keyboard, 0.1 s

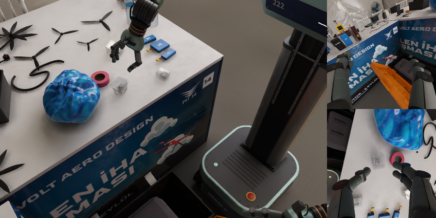R -163 706 814, -42 91 -6, -80 -33 50, 50, tips 0 -34 146, 12 33 147, -12 34 147. L 235 772 208, -94 29 -17, -6 36 93, 126, tips 0 75 145, 12 -74 147, -12 -74 147. Camera 862, -1 77 64, 100 1 0

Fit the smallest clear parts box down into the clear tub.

esc
